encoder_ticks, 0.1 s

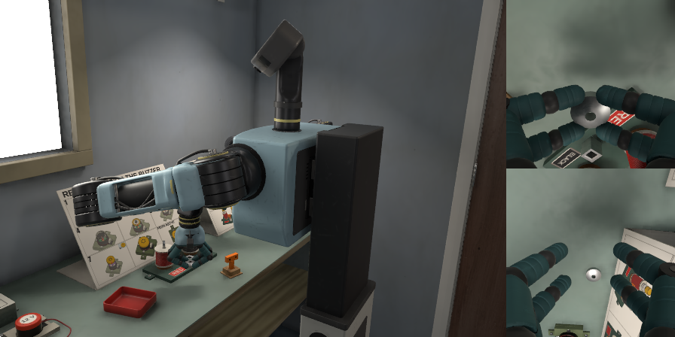R joints 83 75 -92 119 -97 83 -140, 406 -302 130, 0 0 -100, 100 9 0, 42, tips 19 -29 132, 19 29 131, -19 29 131, -19 -29 131. L joints 75 25 -101 115 -110 80 135, 329 27 52, 0 0 -100, 76 65 0, 8, tips 18 12 108, 19 -12 108, -19 -13 108, -19 13 108. Torso joints 720. Base. Camera -380 835 622, 51 -82 -24, -84 -53 3
2987,2896,998,3400,950,2989,452,42,19,-29,132,19,29,131,-19,29,131,-19,-29,131,2899,2331,894,3361,793,2963,3579,8,18,12,108,19,-12,108,-19,-13,108,-19,13,108,720,0,0,2048

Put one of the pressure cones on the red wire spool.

2988,2896,998,3400,950,2989,452,42,19,-29,132,19,29,131,-19,29,131,-19,-28,131,2951,2304,954,3254,882,2995,3583,0,18,8,105,19,-6,104,-19,-5,102,-19,6,104,719,0,0,2048
